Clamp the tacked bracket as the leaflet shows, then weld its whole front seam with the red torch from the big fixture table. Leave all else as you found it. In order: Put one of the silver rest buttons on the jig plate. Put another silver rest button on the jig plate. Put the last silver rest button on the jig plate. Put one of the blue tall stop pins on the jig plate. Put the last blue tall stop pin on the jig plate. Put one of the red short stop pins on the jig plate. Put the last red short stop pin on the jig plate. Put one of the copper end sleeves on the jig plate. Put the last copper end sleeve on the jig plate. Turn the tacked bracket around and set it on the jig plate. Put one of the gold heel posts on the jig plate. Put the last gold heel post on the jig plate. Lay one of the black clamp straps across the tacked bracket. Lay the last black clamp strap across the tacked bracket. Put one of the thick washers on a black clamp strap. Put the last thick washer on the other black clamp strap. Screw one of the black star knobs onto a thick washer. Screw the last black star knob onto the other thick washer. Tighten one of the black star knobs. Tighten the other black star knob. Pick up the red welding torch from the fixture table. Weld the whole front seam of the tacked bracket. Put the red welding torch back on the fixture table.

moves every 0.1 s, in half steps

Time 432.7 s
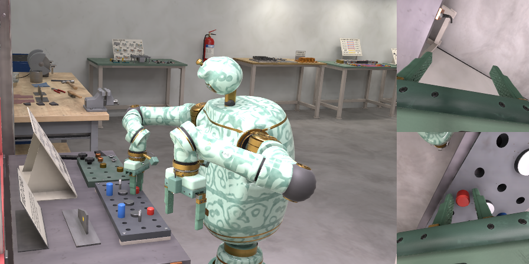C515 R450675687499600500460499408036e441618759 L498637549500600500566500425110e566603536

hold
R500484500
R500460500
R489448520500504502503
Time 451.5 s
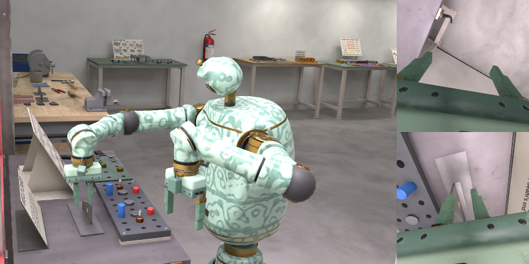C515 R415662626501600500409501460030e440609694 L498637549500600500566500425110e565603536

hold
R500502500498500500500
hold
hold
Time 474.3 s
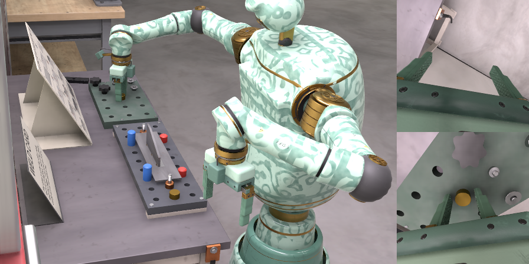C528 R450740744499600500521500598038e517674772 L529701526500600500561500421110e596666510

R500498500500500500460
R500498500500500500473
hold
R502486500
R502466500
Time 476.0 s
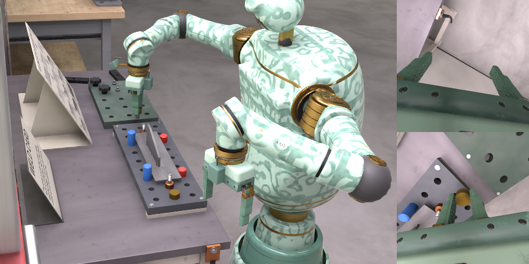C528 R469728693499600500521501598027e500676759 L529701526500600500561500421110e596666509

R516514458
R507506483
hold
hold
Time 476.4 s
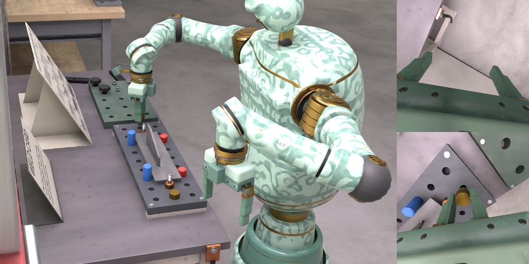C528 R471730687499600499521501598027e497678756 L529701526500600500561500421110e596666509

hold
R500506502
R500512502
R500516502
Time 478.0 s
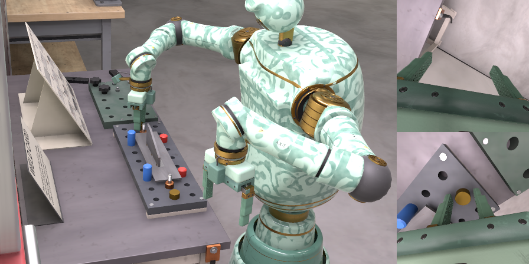C528 R471736688499600499521501598040e497680756 L529701526500600500561500421110e596666509

R494438527500510500500
R484436566500524500500
R477444596500536500500
R476452611500542498500
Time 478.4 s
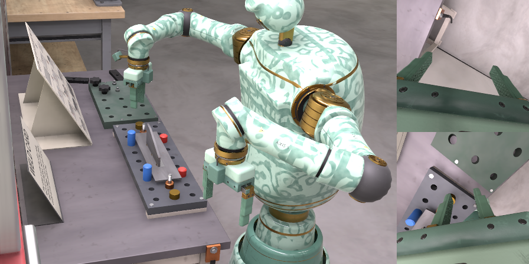C528 R467723703499600499540502592040e505674764 L529701526500600500561500421110e596666509

R474458613502544498500
R472460613502544500500
R474462613502544500500
R474462617502544500500
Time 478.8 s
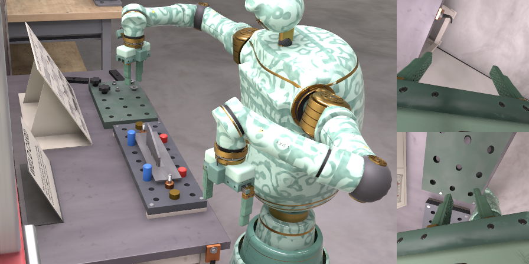C528 R462715728499600499567501574040e517671772 L529701526500600500561500421110e596666509

R472466617502544500500
R472472617502544498500
R473478607502540498500
R480484586502532500500
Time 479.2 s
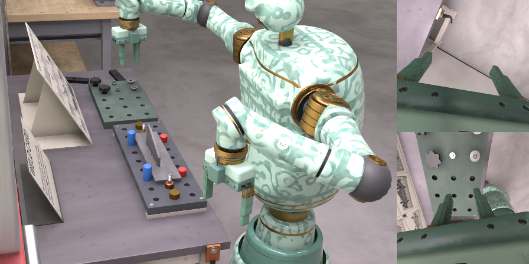C528 R456709751500600499586500551040e523670775 L529701526500600500561500421110e596666509

R487490557502520500500
R494496527502510500500
hold
hold
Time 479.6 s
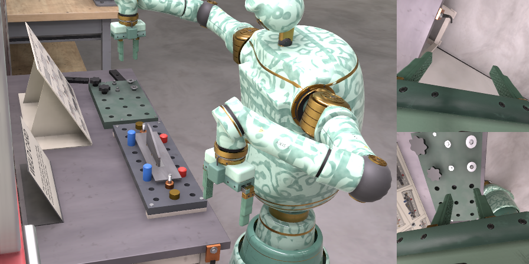C528 R455708756500600499589500545040e523670775 L529701526500600500561500421110e596666509

R500500500
B500497500
B500490500
B500480500
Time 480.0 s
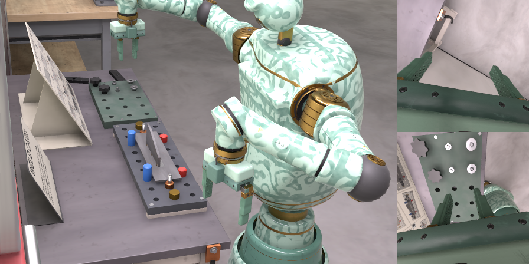C528 R454708758500600500589500545040e523670777 L528701528500600500561500421110e596666511

B500470500
B500461500
B500454500
B499450500
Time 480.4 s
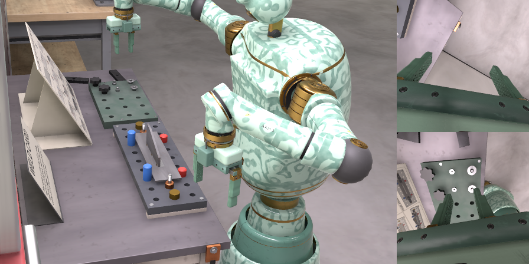C528 R449708775500600500589500545040e518670791 L523701545500600500561500421110e591666526

B499447500
B500449500
B500451500
B500458500
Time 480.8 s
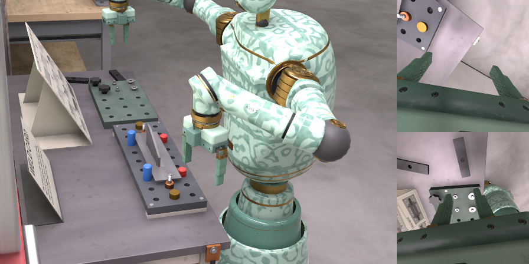C528 R442708796500600499589500545040e512670812 L517701566500600499561499421110e584666547

B500466499
B499475499
B499485500
hold
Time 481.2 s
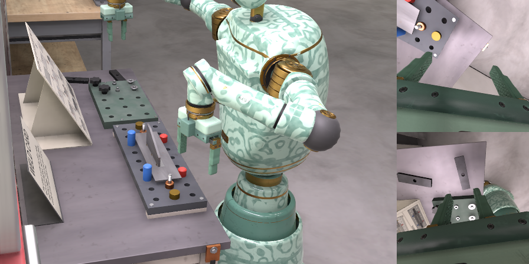C528 R440708805500600499589500545040e509670823 L514701575500600499561499421110e581666558

hold
hold
hold
hold
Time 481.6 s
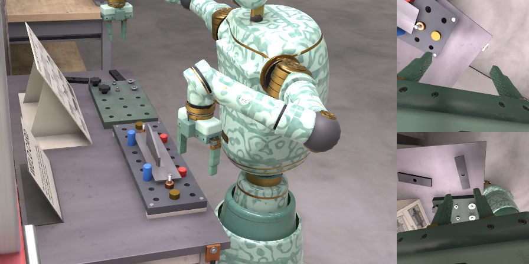C528 R440708805500600500589500545040e508670823 L514701575500600500561500421110e581666558

hold
hold
R500520500500500500506
R500546500
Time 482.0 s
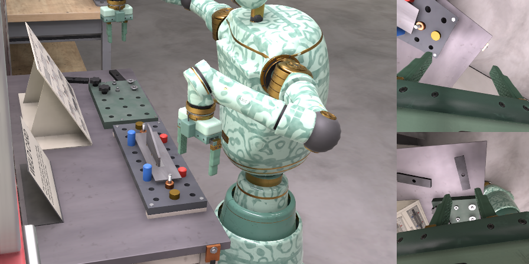C528 R440711804500600500589500545046e509670823 L514701574500600500561500421110e581666558

R500572500500500502500
R500590502
R502598502
R500596500500500502500
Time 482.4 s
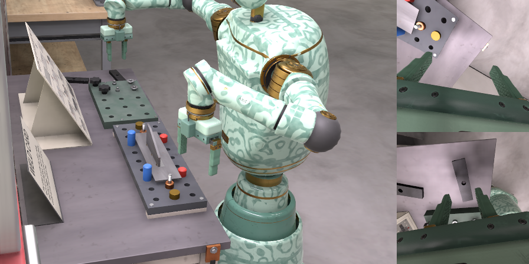C528 R440731804500600500589500545046e510671824 L514701574500600500561500421110e581666558

R500578500
R500556500
R502530500
hold
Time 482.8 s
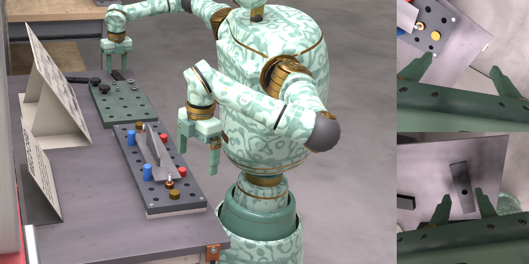C528 R440741804499600500589501545046e509672823 L514701574500600500561500421110e581666558

hold
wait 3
R500500502
hold
hold
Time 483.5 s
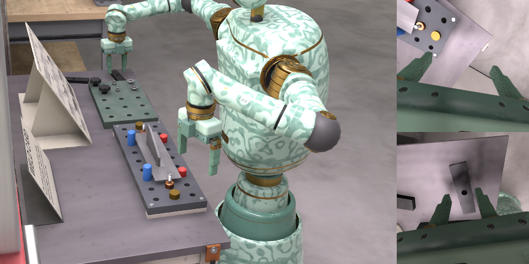C528 R440741805499600500589501545046e509672823 L514701574500600500561500421110e581666558

hold
R504508502
R506518501500500502500
R504526502
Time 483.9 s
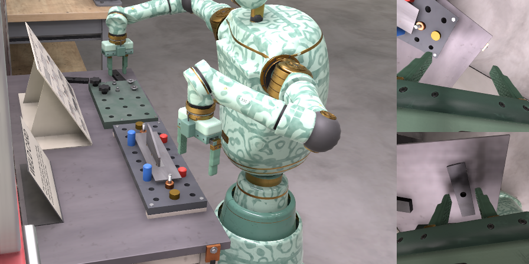C528 R441744805498600500589501545046e510672824 L514701574500600500561500421110e581666558

R502526502
R500516502
R500506500500500500460
R500500500500500500460
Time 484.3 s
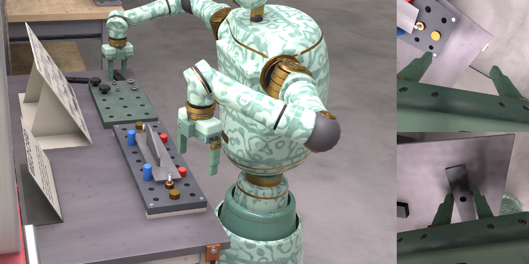C528 R440747805498600500589501545029e509673823 L514701574500600500561500421110e581666558

R502498500500500500462
hold
hold
R500490500
R502478496
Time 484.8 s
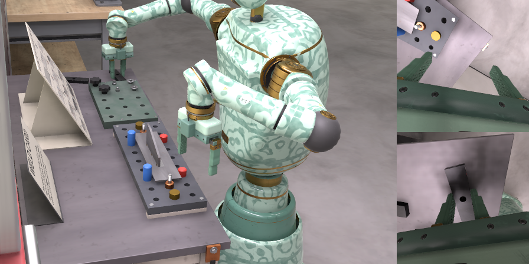C528 R440746805499600500589501545030e509673823 L514701574500600500561500421110e581666558

R508452475
R514430451500502500500
R521432420
R529448397500504500500
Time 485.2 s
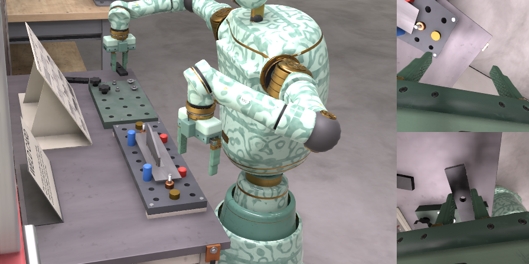C528 R444733792498600500590502544030e510671824 L514701574500600500561500421110e581666558

R532466383
R533480379500504498500
R535486376500504498500
R535488376498504498500e441510467
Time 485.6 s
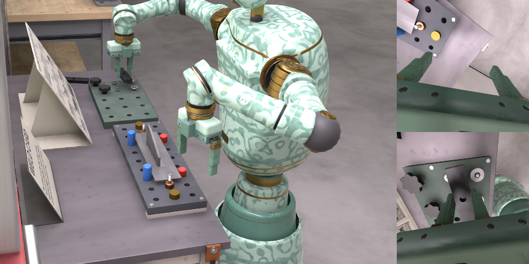C528 R451730767498600501591501541030e503674820 L514701574500600500561500421110e581666558

R533488379498504500500
R533486379500504500500
R535488376500504500500
R535488376
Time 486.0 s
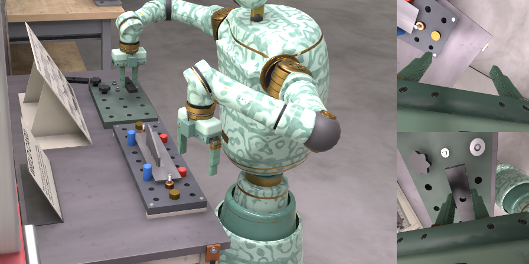C528 R458727741498600501593501538030e487676810 L514701574500600500561500421110e581666558

R535486376498504498500
R533486379498504500500e425510404
R533486377498504500500e430506394
R533488379498504500500
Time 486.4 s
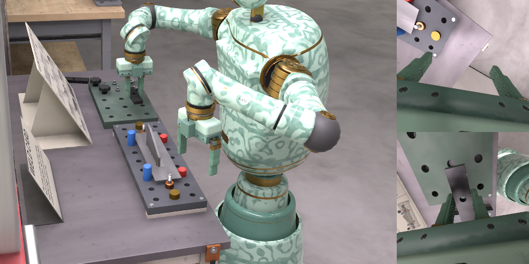C528 R465725714499600500594501535030e471679789 L514701574500600500561500421110e581666558

R535488378500504500500
R535488380500504500500
R533488379498504500500
R532494383
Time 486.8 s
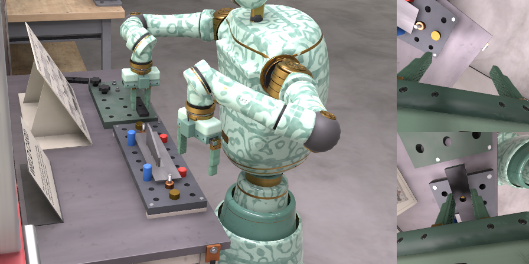C528 R472723689499600501595501532030e462680762 L514701574500600500561500421110e581666558

R527502403498502500500
R520510428
R511508461498502500500
R505502488
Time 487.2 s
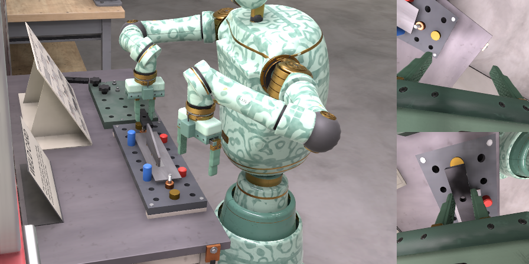C528 R475725676499600500595501531030e461682746 L514701574500600500561500421110e581666558

hold
hold
R498506500
R498516502
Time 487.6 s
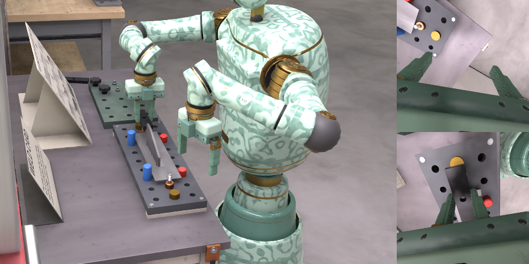C528 R475726676499600500595501531030e461682746 L514701574500600500561500421110e581666558

R500520502498500500500
R502520502
R502528502
R500534502
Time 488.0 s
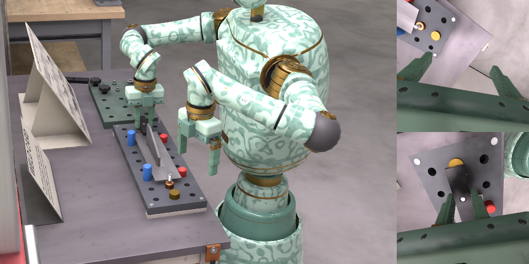C528 R475732676499600499595501531030e462686747 L514701574500600500561500421110e581666558

R500524500
hold
hold
hold
R502502500500500500514
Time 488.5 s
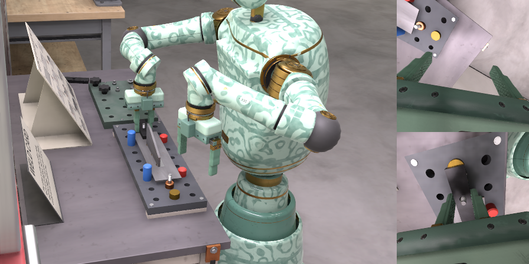C528 R475734676499600499595501531030e462688747 L514701574500600500561500421110e581666558

hold
hold
hold
R500484502
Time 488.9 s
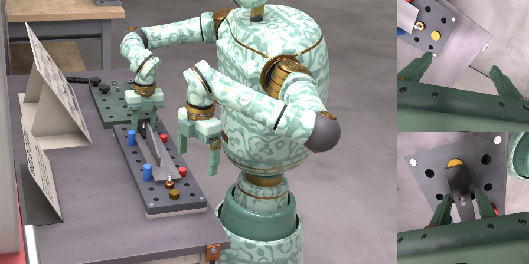C528 R475734676499600499595501531044e462688747 L514701574500600500561500421110e581666558

R499460506
R482452528500494500500
R458468564500482500503
R440486592500472500500
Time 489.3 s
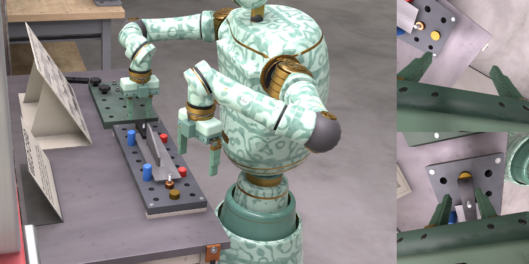C528 R469727685499600499592502539047e461682754 L514701574500600500561500421110e581666558

R435498602500468500500
R433502602502466500500
R435502600502466500500
R433502602502468500500
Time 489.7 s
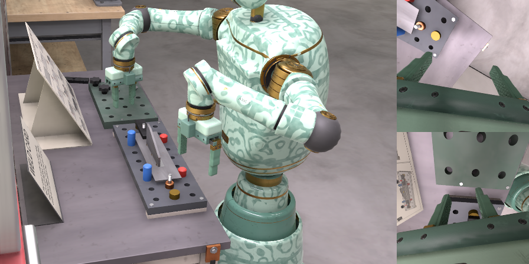C528 R455727707499600499580501560047e465678776 L514701574500600500561500421110e581666558

R433502604500468500500
R435504602500466500500
R435502600500466500500
R435502600502468500500
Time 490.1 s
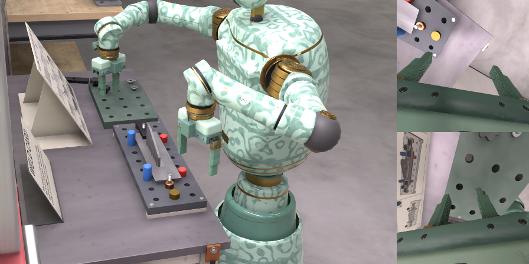C528 R441728729500600499563501578047e473675793 L514701574500600500561500421110e581666558

R435502600502468502500
R433502600500468502500
R433502600500468500500
R435504600500466500500
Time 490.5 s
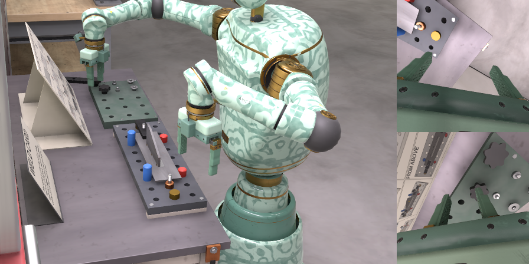C528 R426729751500600499542501591047e479673801 L514701574500600500561500421110e581666558

R435504600500466502500
R435510598502468502500
R436522596502468502500
R434534596500466502500
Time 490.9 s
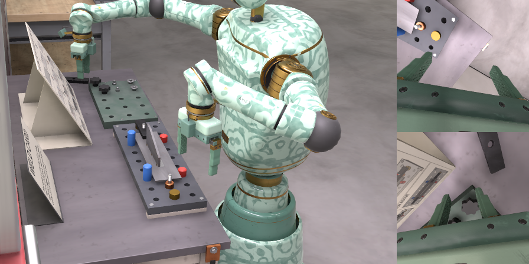C528 R413732772500600499519501598047e479672802 L514701574500600500561500421110e581666558

R436542594500468502500
R443542583502470504500
R456534566502476504500
R472520541502484502500
